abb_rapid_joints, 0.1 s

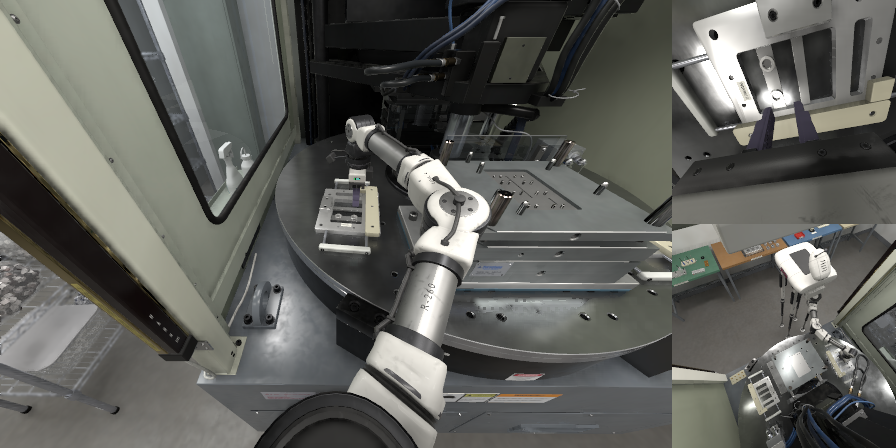R joints 38 105 -92 63 104 -96 -58, 872 -66 273, -1 0 -100, 99 -11 0, 28. Torso joints 685. Base. Head 0 40. Camera 255 0 686, 77 0 -64, 0 -100 0
MoveAbsJ [38.2,104.7,-91.5,63.3,103.7,-95.6,-58.1], vmax, fine, tool0;
g_MoveTo 28.5;
Set_torso [685.4];
Set_base [0.0,0.0,0.0];
Set_head [0.0,40.0];

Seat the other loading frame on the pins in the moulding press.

MoveAbsJ [35.4,102.6,-92.5,58.5,101.7,-94.5,-60.4], vmax, fine, tool0;
Set_base [0.0,-0.2,0.0];
